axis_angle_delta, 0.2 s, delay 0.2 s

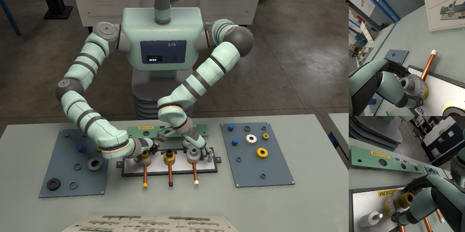R 543 -82 54, 0 0 -100, -60 80 0, 47, tips 12 8 104, 20 68 105, 6 68 105. L 545 87 55, 0 0 -100, -43 -90 0, 48, tips 14 -7 105, 20 -68 106, 5 -68 106. Base. Camera 988 -31 771, -65 7 -75, 7 100 2

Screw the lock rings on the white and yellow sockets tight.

right position: 0.0 0.0 0.0; rotation: 0.00 0.00 -1.00 41.6; gripper: 3.1; thumb: 0.2 1.9 -0.2; index: -0.1 -0.9 0.0; middle: -0.1 -0.8 -0.1
left position: 0.0 -0.1 0.0; rotation: 0.01 0.01 -1.00 41.3; gripper: 3.1; thumb: 0.0 -1.9 -0.2; index: -0.1 0.9 -0.1; middle: 0.0 1.0 -0.2
base: 0.0 0.0 0.0
